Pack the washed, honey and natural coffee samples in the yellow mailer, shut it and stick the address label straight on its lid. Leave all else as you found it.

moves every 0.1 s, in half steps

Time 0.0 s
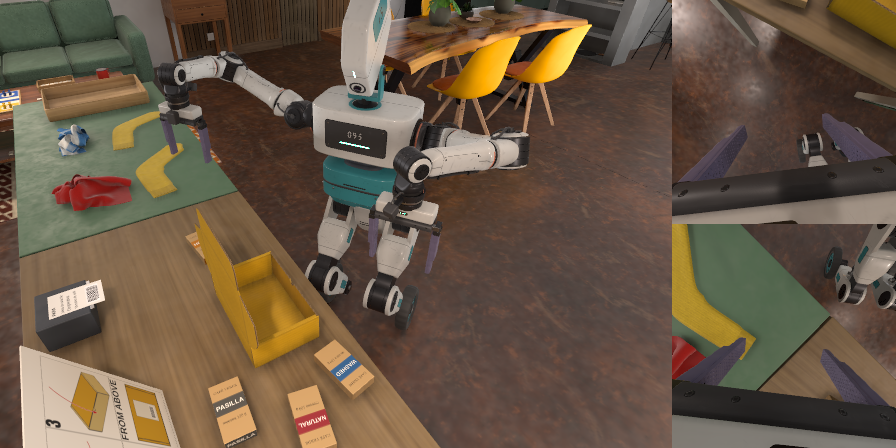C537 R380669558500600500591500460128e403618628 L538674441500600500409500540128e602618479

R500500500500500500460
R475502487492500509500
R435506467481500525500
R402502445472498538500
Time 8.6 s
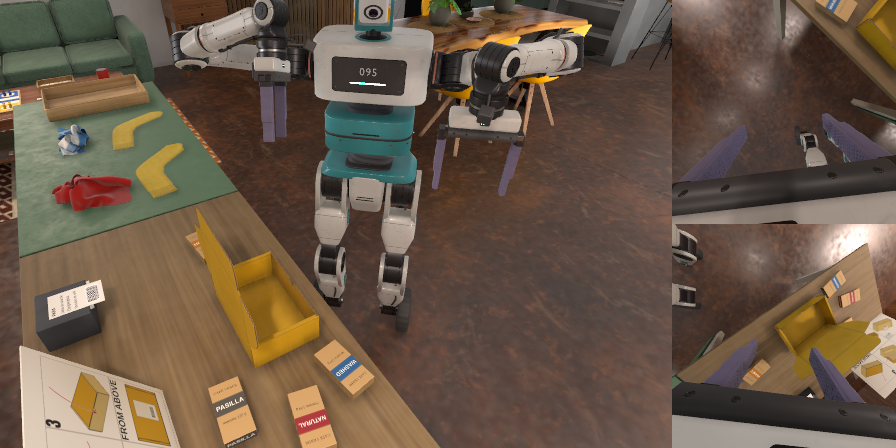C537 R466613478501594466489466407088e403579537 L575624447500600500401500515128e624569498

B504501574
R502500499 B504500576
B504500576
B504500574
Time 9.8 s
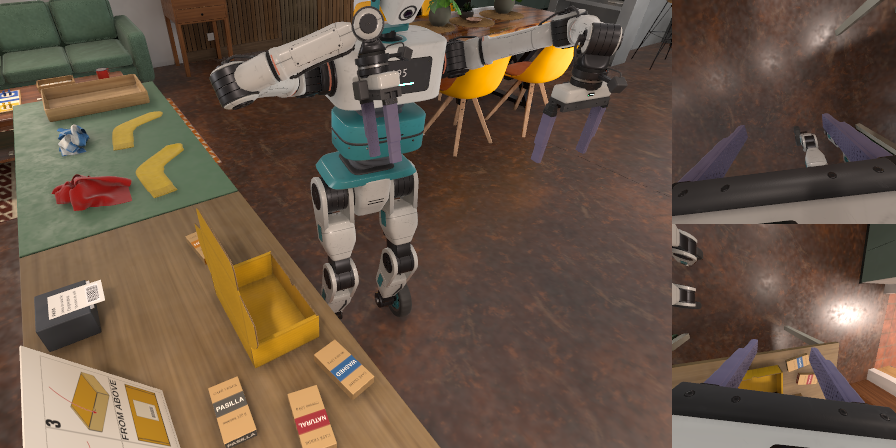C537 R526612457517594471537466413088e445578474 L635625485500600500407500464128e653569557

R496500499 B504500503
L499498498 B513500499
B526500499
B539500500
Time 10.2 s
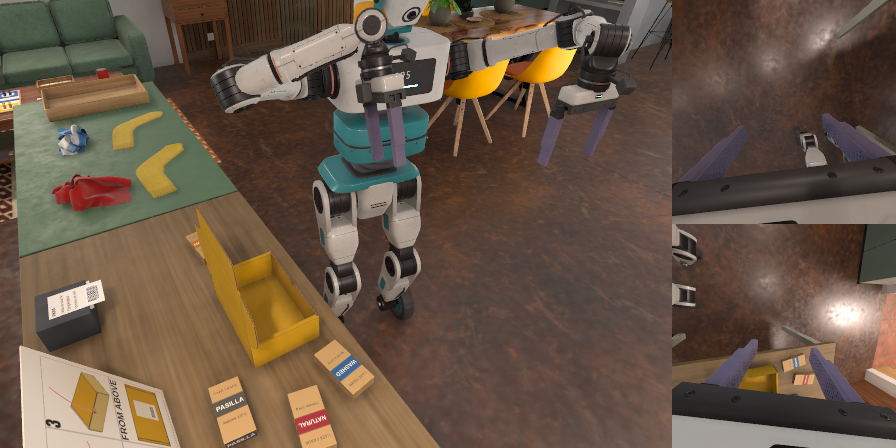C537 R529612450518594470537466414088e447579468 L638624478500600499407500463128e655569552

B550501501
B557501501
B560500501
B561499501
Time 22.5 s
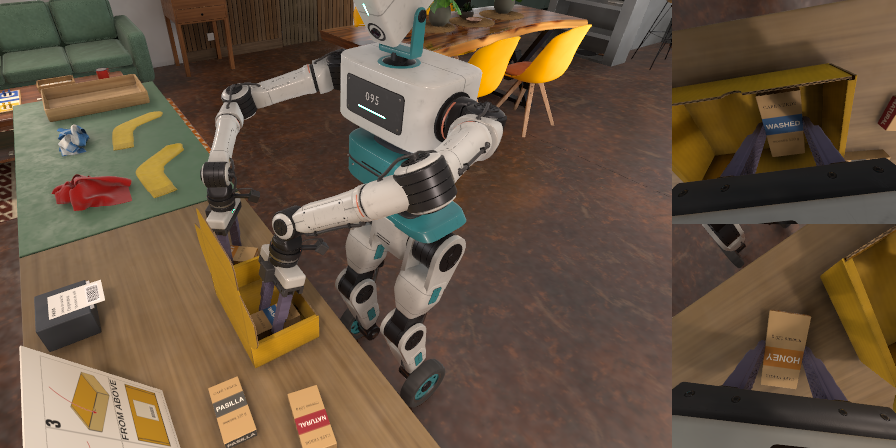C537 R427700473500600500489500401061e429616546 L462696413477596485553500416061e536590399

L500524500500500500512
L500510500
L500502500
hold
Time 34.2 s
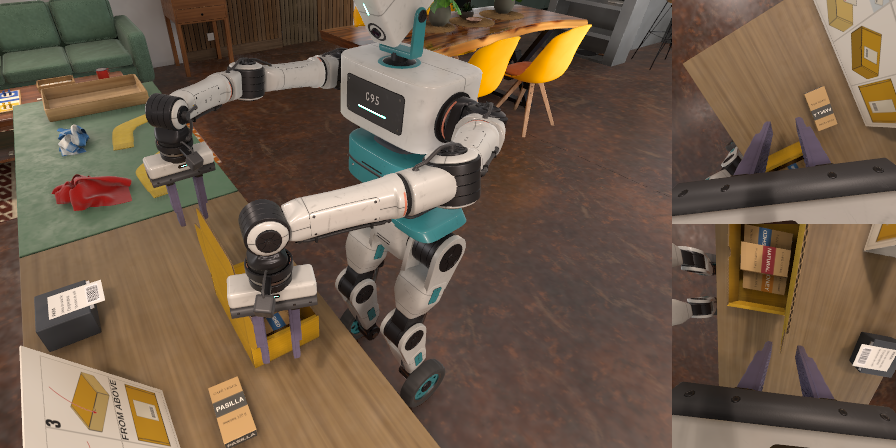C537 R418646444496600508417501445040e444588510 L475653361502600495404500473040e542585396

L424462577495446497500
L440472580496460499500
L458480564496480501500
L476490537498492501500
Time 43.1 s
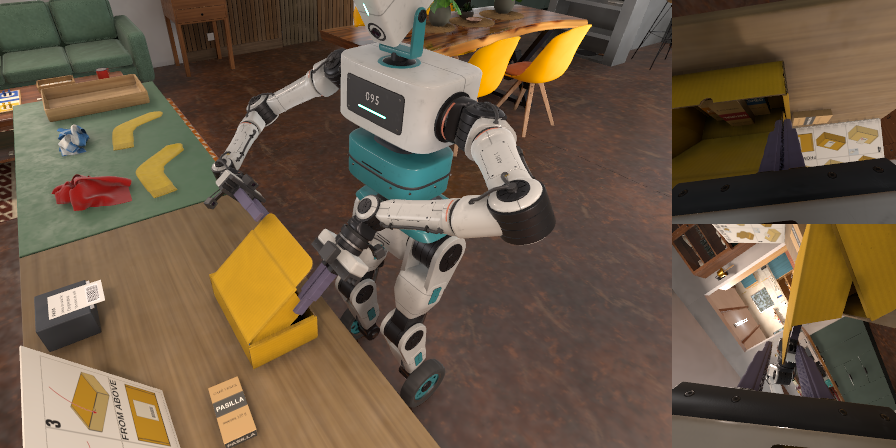C537 R458652451555500417551579534040e439637579 L479675403439569461555502416002e573596387

hold
R500500500
hold
hold
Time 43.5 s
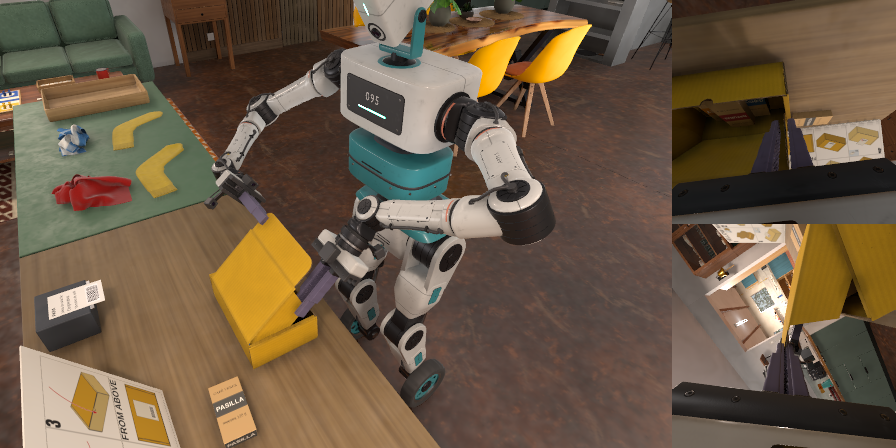C537 R458652451555500416552579534002e439637579 L479675403439569462555502416014e573596387

hold
L522476510
L542452514499502498500
L544448488497512490500e585486504
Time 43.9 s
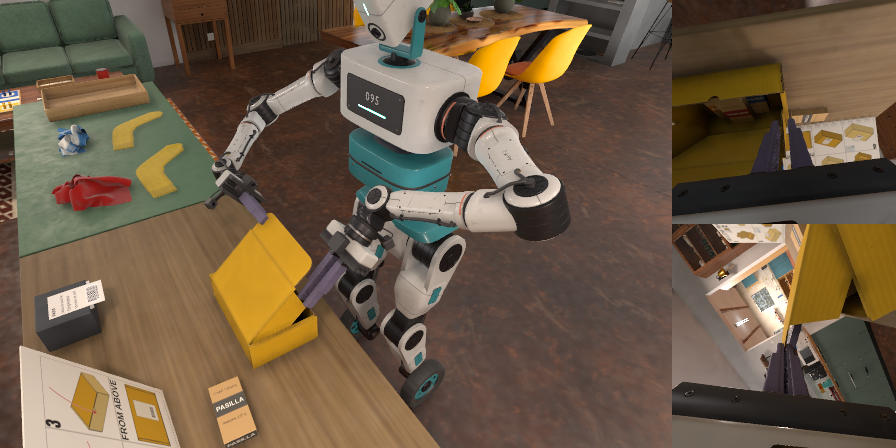C537 R458652451555500416552579534002e439637579 L485668405440570463553501415014e578593387

R500502500499500503500 L533454460495526485540e601484514
R503506501494500513500 L508452466495540477540e563464513
R508512504483500526500 L482446489495550470540e509450508
R508520506475500540500 L465448507494554468540e468442504
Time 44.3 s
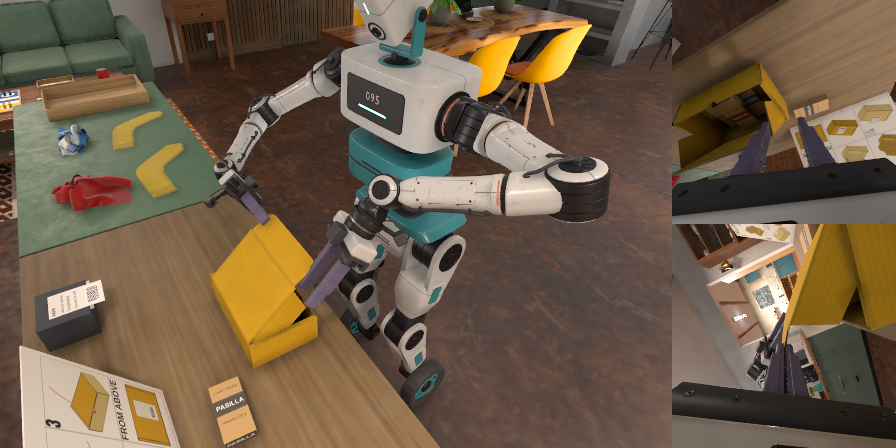C537 R459653452554499416541588525002e440638579 L485658398445580477524489404056e591586389

R511526507468500550500 L460456519494554468540e444444503
R516534499468500557500 L452462547495558472540e424446506
R522534489467500561500 L447474570498558473500
R525528479463498562500 L446492587501558472500
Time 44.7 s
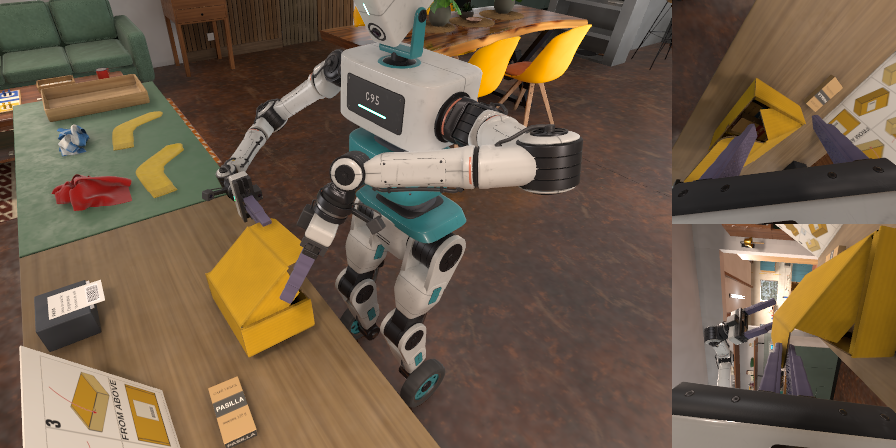C537 R458660456554499416502600500010e445644582 L478651402461591490480480404095e578575390

R526526475463498560500 L447504591503556472500
R524522471463498560500 L448512593503554470500
R524520471463498562500 L448514593503552472500
R523518467465498562500 L448520593504550473500
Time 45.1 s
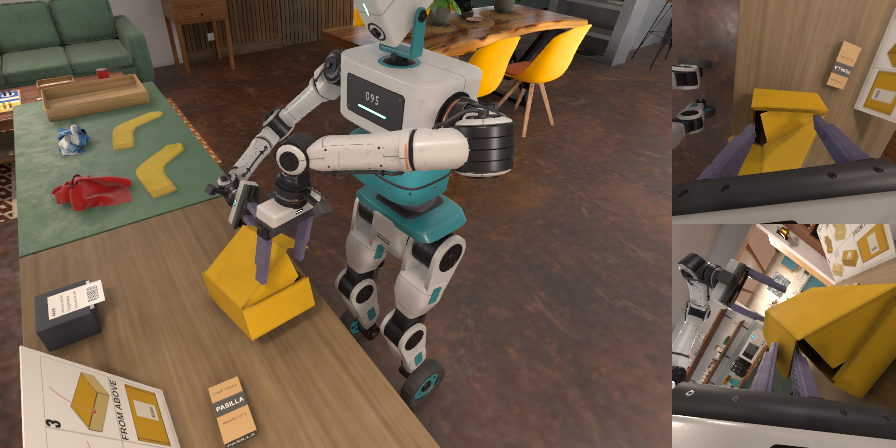C537 R457667456553498416460587472023e450651580 L470653414485599498435488425099e555572395

R522514465467498559500 L447528591503546476500
R522510464470498556500 L453552581504534480500
R521508462475498552500 L460574570505520488500
R519504460481500544500 L470582556506504498500e447538524
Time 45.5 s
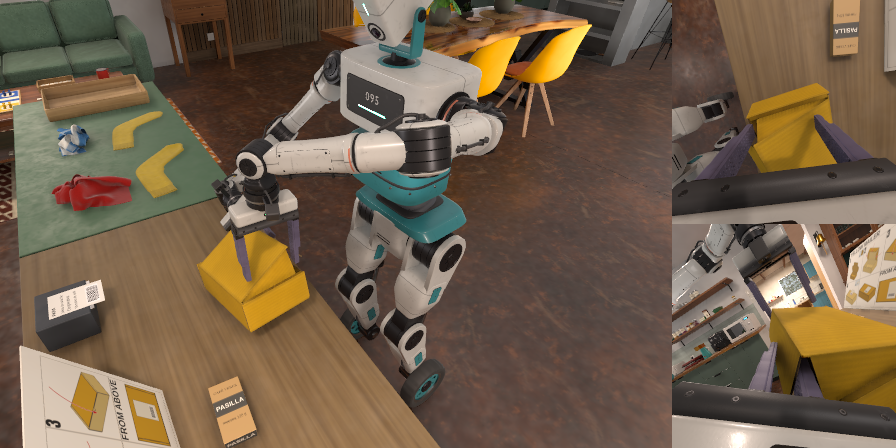C537 R457670455557497418434558453020e453655576 L464664422502600497414500450101e534577403

R513504462486504534500 L481572544508492504495e470530512
R511496463492506521500 L486550540
R509490463499508509497 L486534540
R509488463501510504500 L486520542
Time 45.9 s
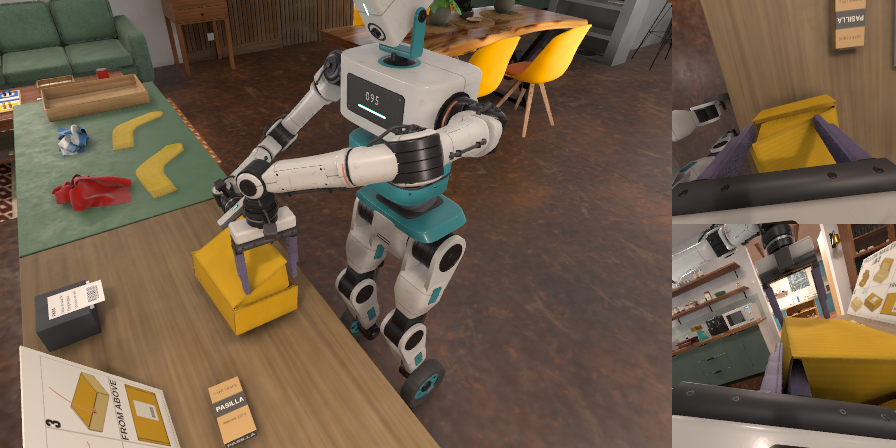C537 R457672455559499419429548448004e453656573 L463672421500600498413499450097e532581403

hold
hold
hold
L493502525
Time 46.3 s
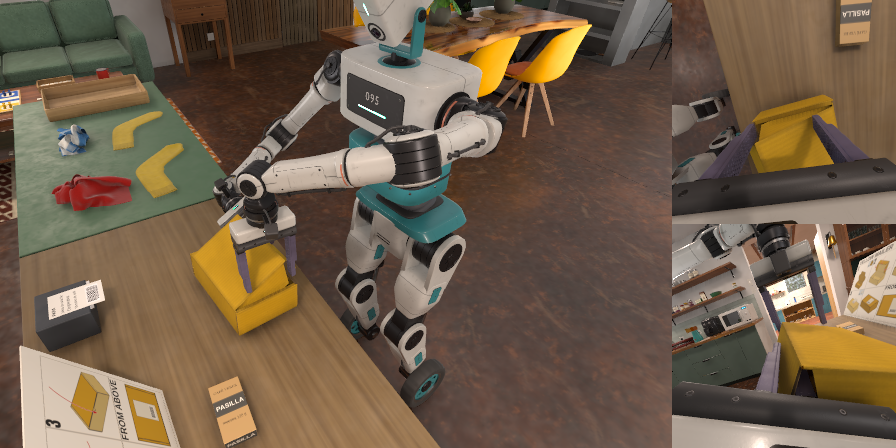C537 R457671453557500418428548450012e453656573 L463673423500600499414500448096e531582404

R500500500500500500500 L500500500500500500500
hold
hold
hold
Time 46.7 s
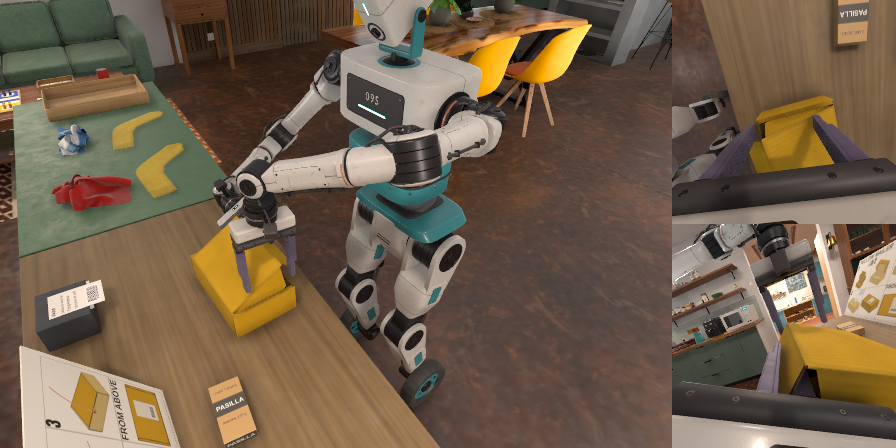C537 R457671453557499418429548449011e453656573 L462672423500600499414499449097e531582404

hold
R502500499510498491494 L507482496
R501500502519496479494 L514458491500498500524
R501502504524496476495 L519440494500496500500
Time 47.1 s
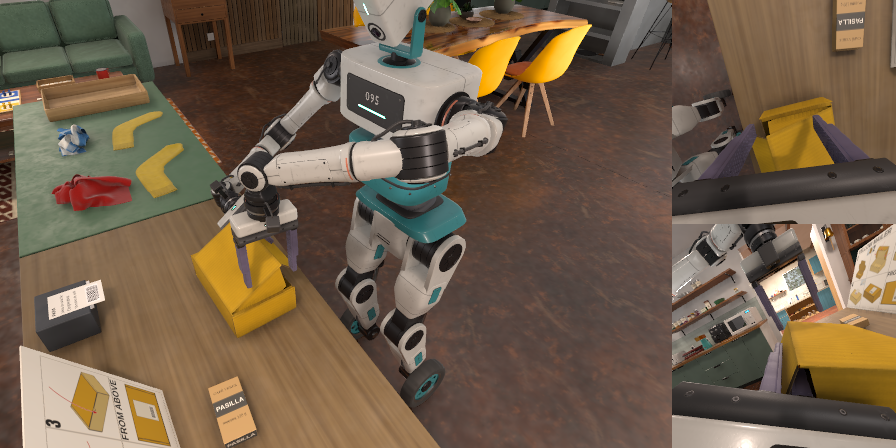C537 R457671453559500419435560452005e452655573 L464666422500600499414499448097e533579403

R501504502522496476500 L523436501502494499500
R507502496512498486500 L525452500502494499500
R513500483 L524474496502494499500
R526500464502502499500 L515492495
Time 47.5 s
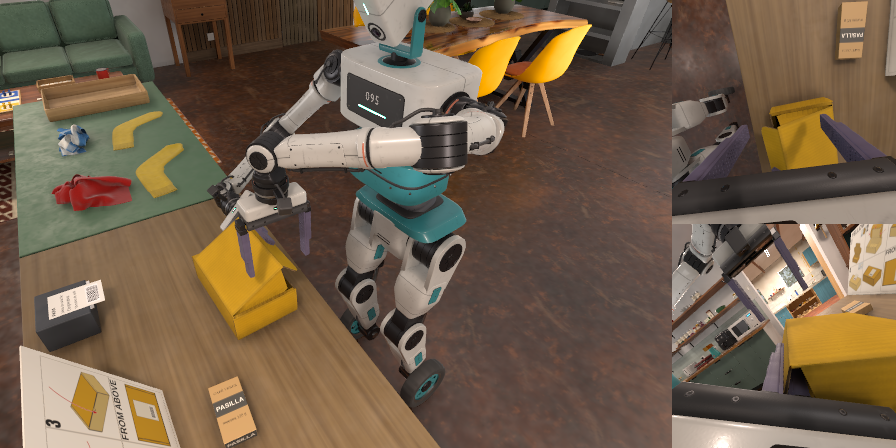C537 R459671451560501420442569457003e451654572 L469657421499600500417499445121e540574401

R536500450500504500500
R544500442498506501500
R548498440498506501500 L500500500
R543498446498504501500
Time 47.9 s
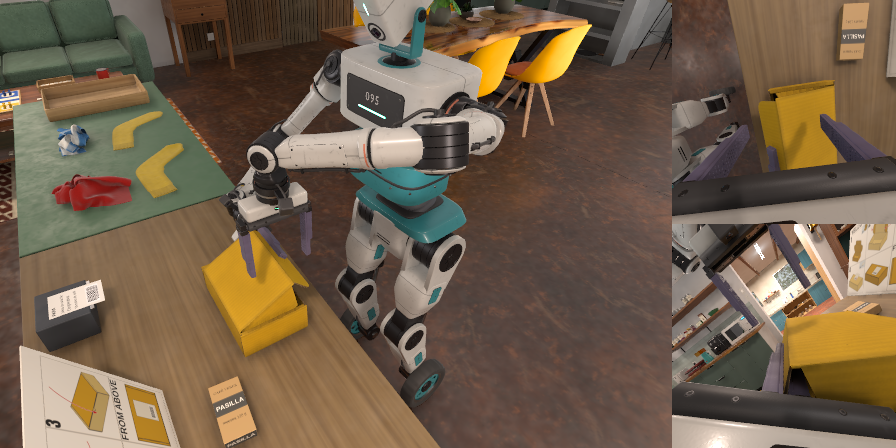C537 R468671439556501417440569460003e453657566 L469657421500600500417500445121e540574400

R534498455498504501500
R522498470
R513498483498502501500
R508500491
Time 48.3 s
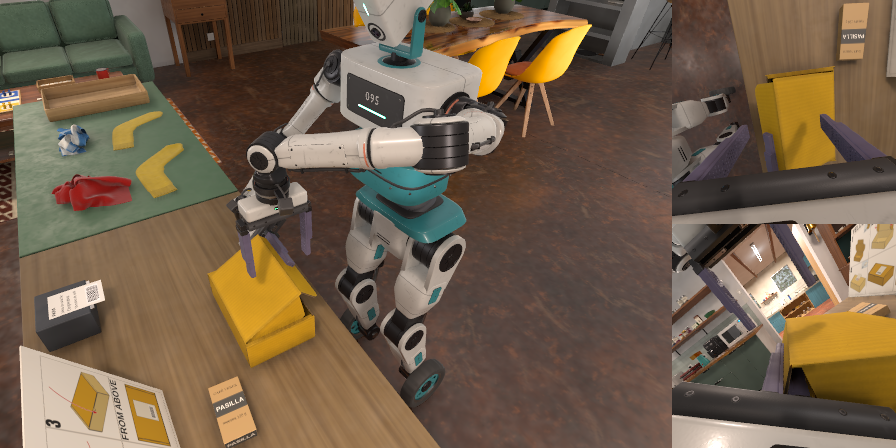C537 R473671433555501416439569461003e455659562 L469657421500600500417500445121e540574400

hold
hold
R500500500
L500504500
L500528500500502500500
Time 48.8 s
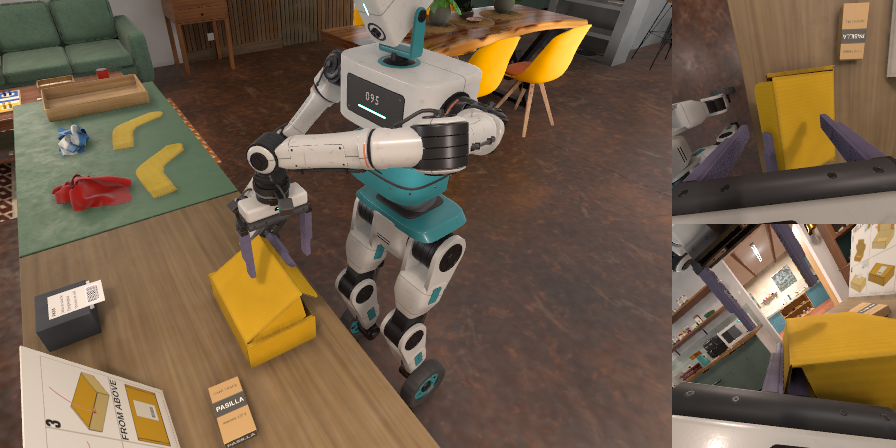C537 R473671433554501416439569461003e455659561 L469658421500600500417500445121e540574400

L498554501
L498568501500502500500e485526501
L498566501500502500495
L499548498
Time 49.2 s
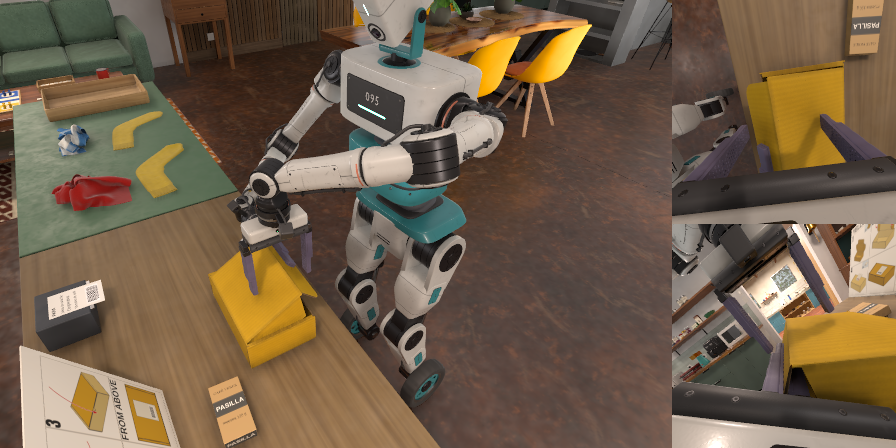C537 R473671433554501416439569461003e455659561 L469671422500600500416500446121e537580400

R503498501498500501508 L497526497
L497510497
hold
R500498500
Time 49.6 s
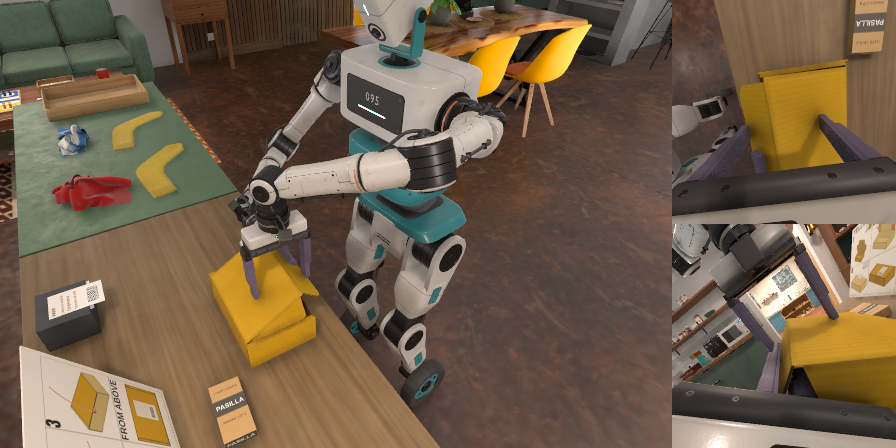C537 R473671433555501416439569461011e455659562 L469674421500600500416500446116e536582400

R498498501
R492498513
R481498531
R467500553
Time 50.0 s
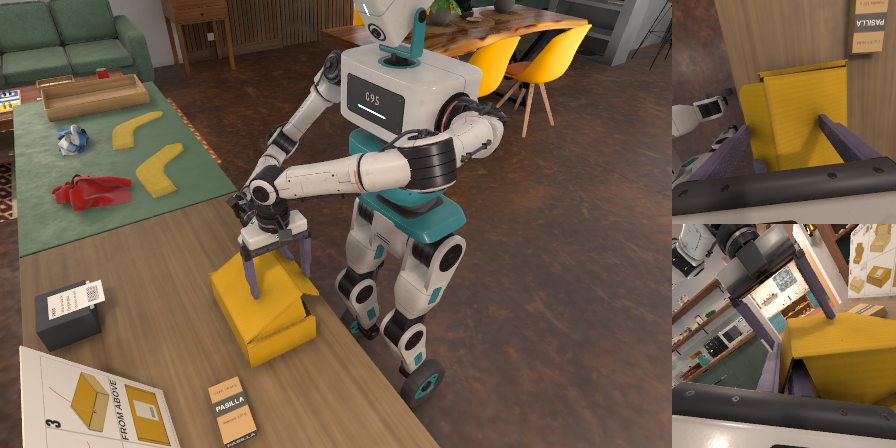C537 R470671438554501416439569461011e455659565 L469674421500600500416500446116e536582400

R455500569
R449500577
R447500578
R452498572
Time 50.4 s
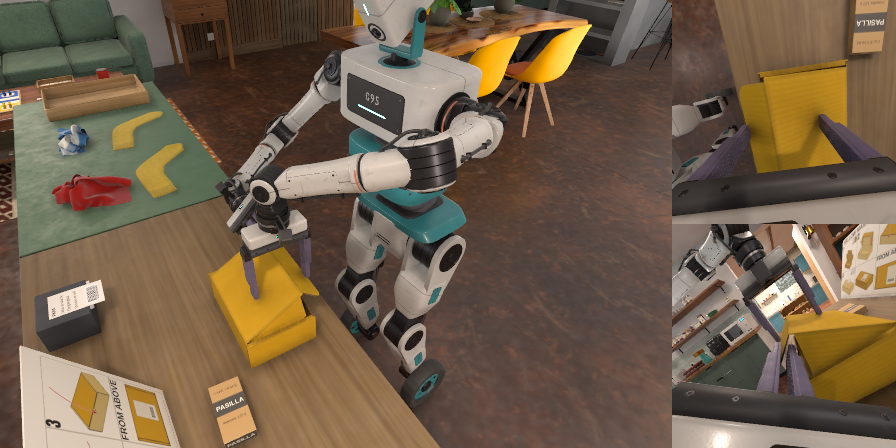C537 R459671455554501416439569461011e453655577 L469674421500600500416500446116e536582400

R458498564
R469500548
R481502531
R490500514
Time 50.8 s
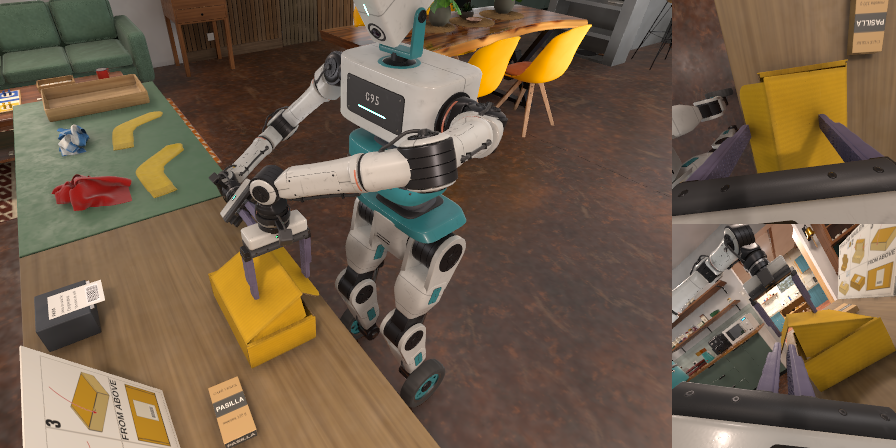C537 R453671465554501416439569461011e453652584 L469674421500600500416500446116e536582400

hold
hold
hold
L495500497500500500496
L490500495500500500485
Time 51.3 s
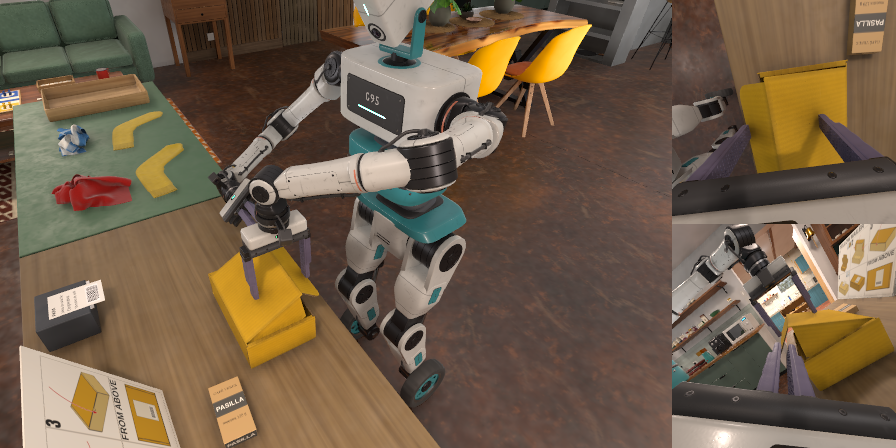C537 R453670465554501416439569461011e453652584 L469674421500600500416500446116e536582400

L487498494
L487498492500498500472
L487498492
L487502492499500503487
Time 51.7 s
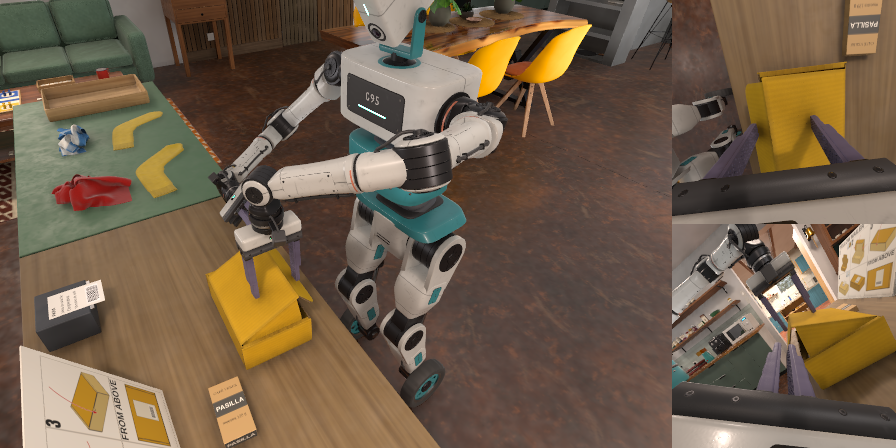C537 R453670465554501416439569461011e453652584 L466673419501600501416501446089e534583401

L487502492
L489504493
hold
L497502499500500500500
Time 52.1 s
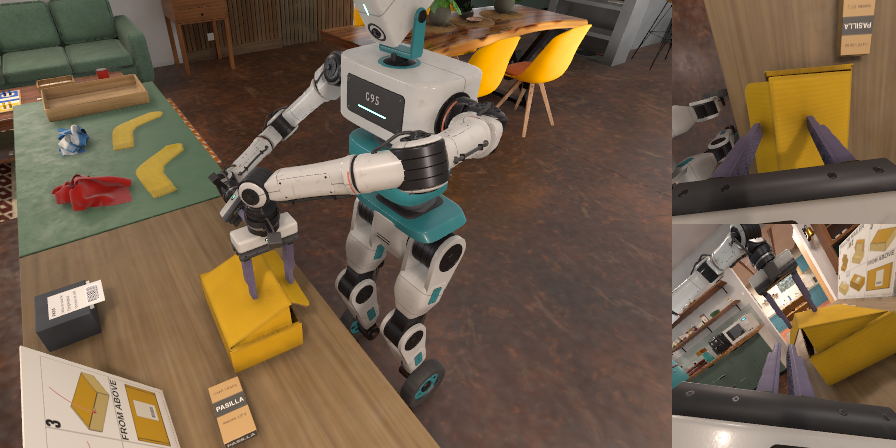C537 R453670465554501416439569461011e453652584 L464673418500600500416500446077e534583402

L497502499500500500497
hold
hold
hold
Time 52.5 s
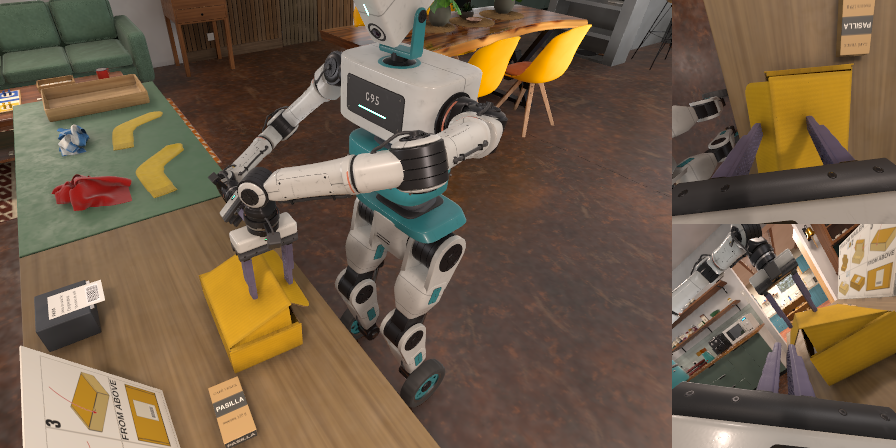C537 R453670465554501416439569461011e453652584 L464673418500600500416500446075e533583402

R498506492504504494519
R496512487507508489500
R495512485506510487500 L497502499
R496512482505508490500
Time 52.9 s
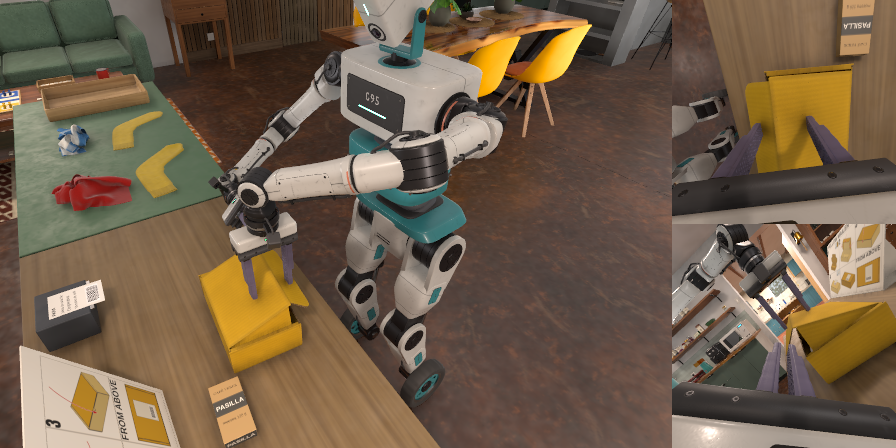C537 R452672462550500414442574466012e454653584 L464673418500600500416500446075e533583402

R512508465504504494500
R527502447
R528500451
R519500462
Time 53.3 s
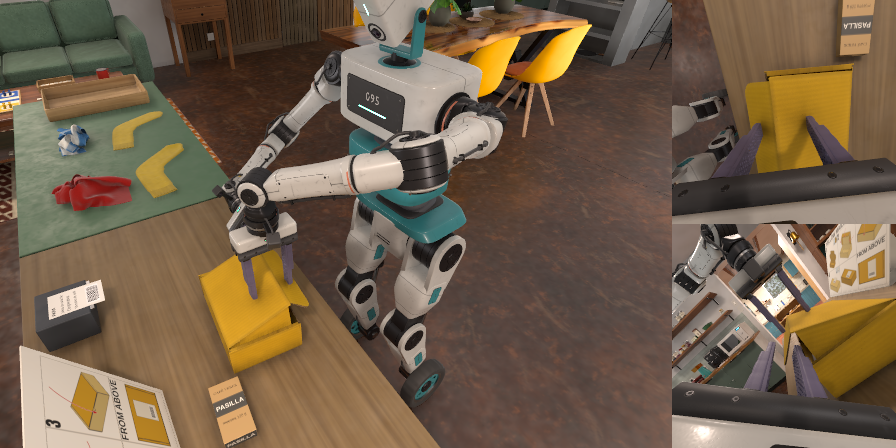C537 R457673452549501413443576469030e454655578 L464673418500600500416500446075e533583402

R510502480
hold
hold
R500500500500500500470
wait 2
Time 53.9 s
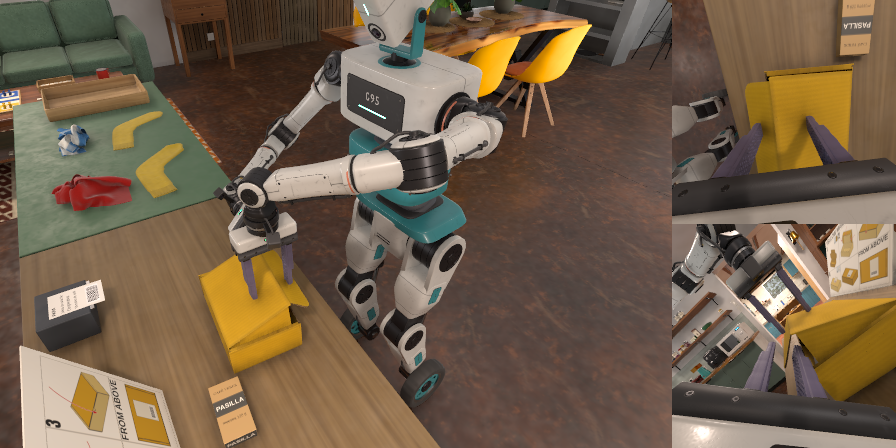C537 R458673450549501413443576469021e454656576 L464673418500600500416500446075e533583402

hold
R500494500498500501500
hold
R502494499
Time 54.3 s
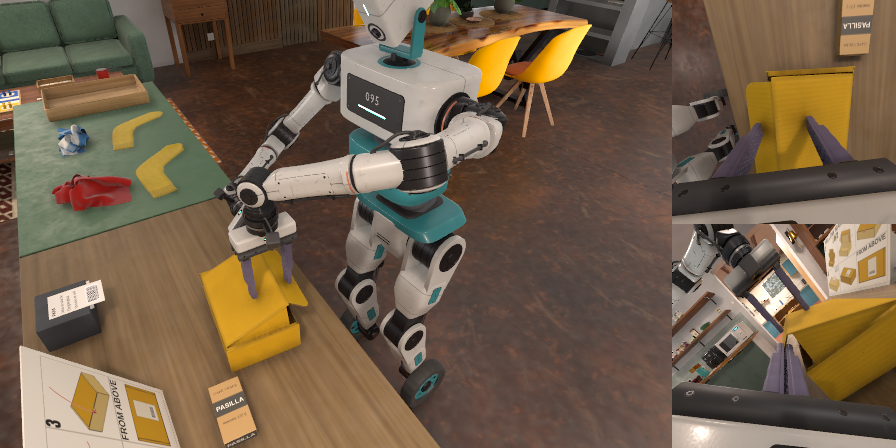C537 R458674450548502413443576470002e454656577 L463673418500600501416501446075e533583402

hold
hold
hold
L500486500
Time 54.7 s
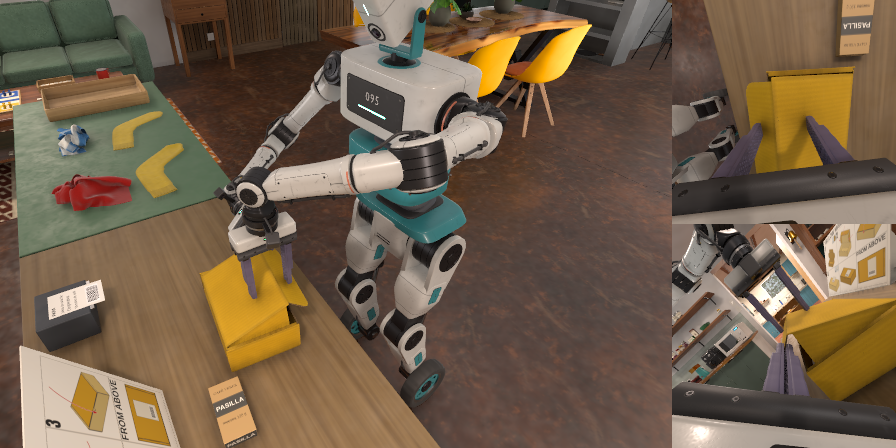C537 R458673450548501412443576470002e454656577 L464673418501600501416501446074e533583402

R500496500 L499464503498500501529
R501500502496498506500 L495446512
R500500500492498509500 L491442524
R497498499490498516500 L487458532
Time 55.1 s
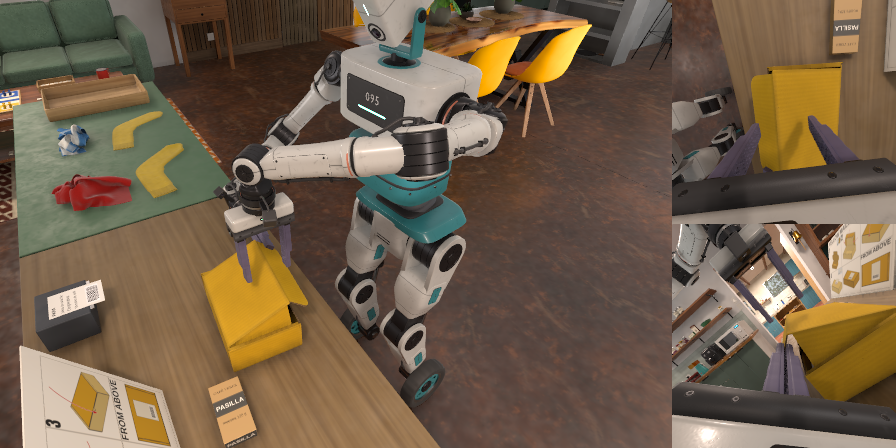C537 R458673450549501413440572467002e454656576 L462661421500600500416500446092e533578403

R497496499488498521500 L487476532500502500500
R497494499485498524500 L491488524
R497494499483496525500 L494494514
R497494497484496522500 L498500507
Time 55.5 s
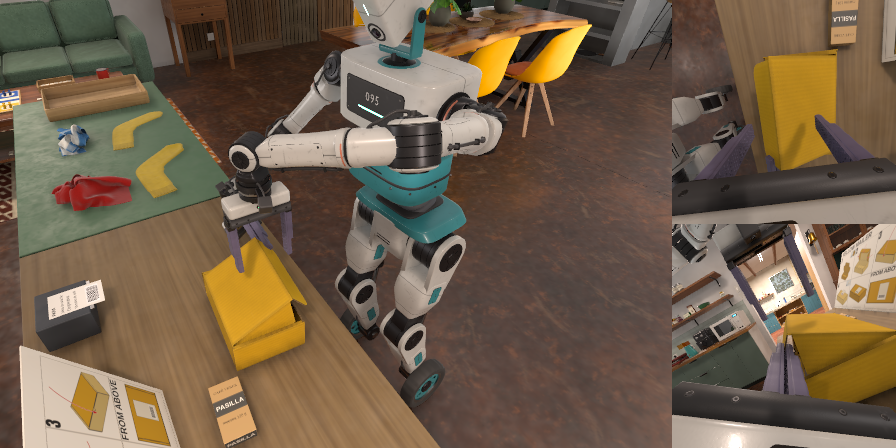C537 R457672450551502414429557459002e454656575 L460659426500600500415500447104e531577406

R497492497485498519500
R499492496485498519500
R499494498487498517500
R499494498490498509500
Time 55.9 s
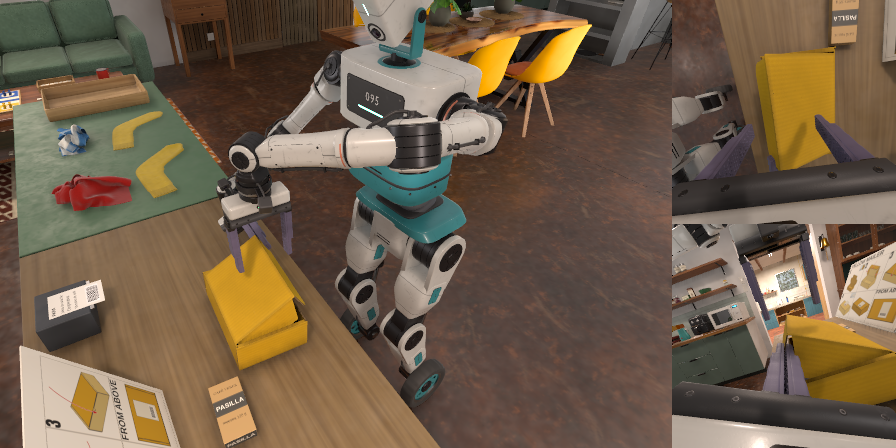C537 R456671449552502415423544454002e454657573 L460659426500600500415500447104e531577406

R499494498493500504500
R499496498492500502500
R500498500
hold
hold
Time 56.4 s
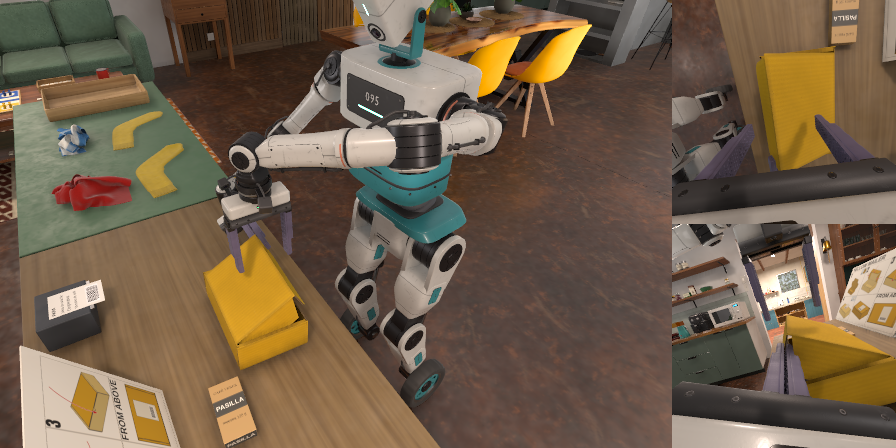C537 R456671449553501415422542453002e454657573 L460659426500600500415500447104e531577406

R497498497 L492516494500502500500
R492498496 L486534490500504500500
R492498494 L489548493500504500500
R492498496 L496550499e490516503
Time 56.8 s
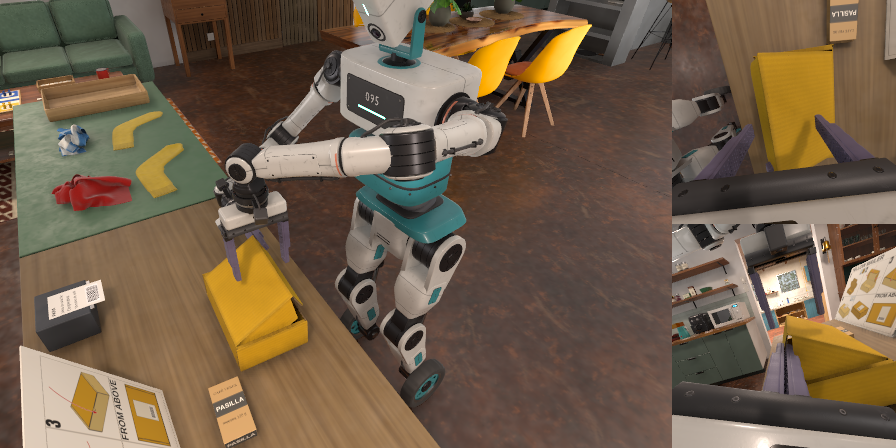C537 R455671448552501415423542453002e454657571 L458666425500600500414500449104e529581406

L500536500e494510502
R497496499494500502500 L500520500500500500493
L497516497
R500498500498500501510 L492516496
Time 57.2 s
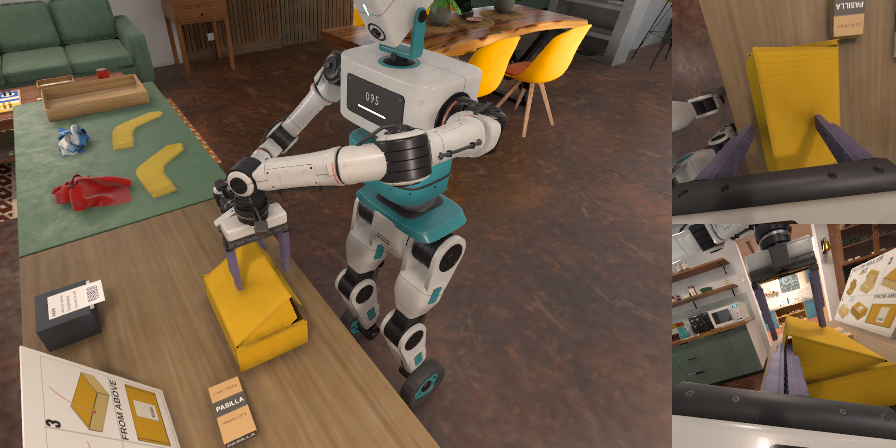C537 R454671448553501415423542453002e454657571 L458672425500600500414500449104e527583406

R502498499498500501507
hold
hold
hold
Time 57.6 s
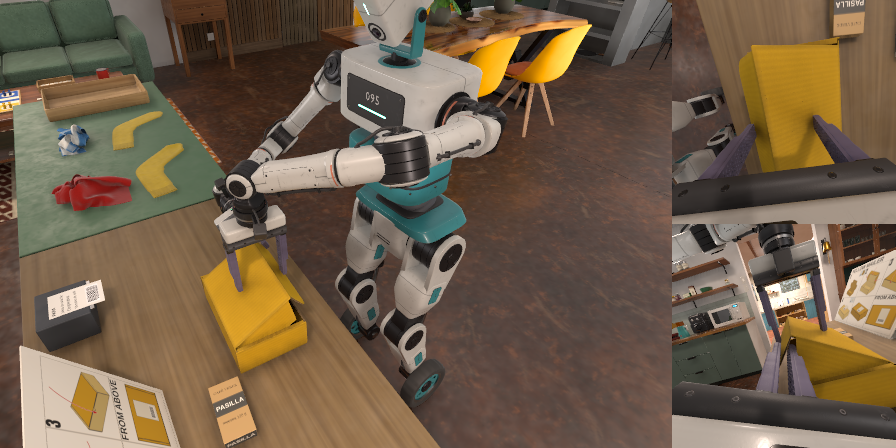C537 R454670448553501415422541452008e454657571 L457673424501600500414501449097e527584407

hold
hold
hold
hold
hold
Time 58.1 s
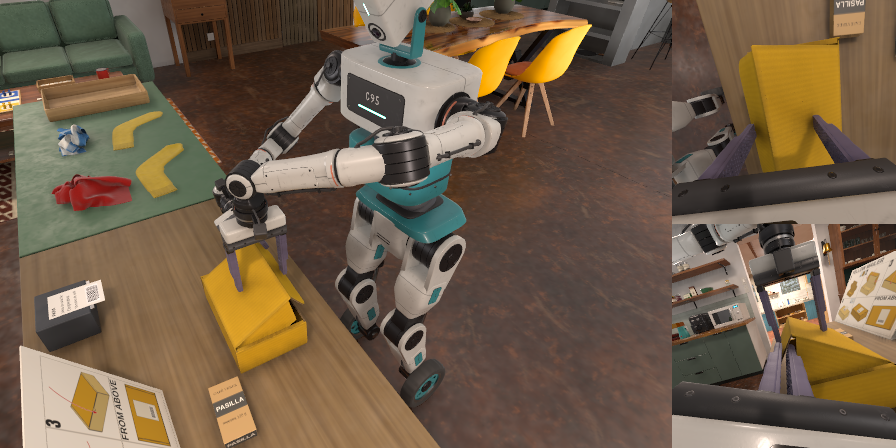C537 R454670448553500415422541452009e454657571 L457673424501600500414501449097e527584407

R486502521 L497502497500498500500
R472502543 L494502494500496500489
R467500548 L492502494
R472498545500500500500 L491504492498500501477
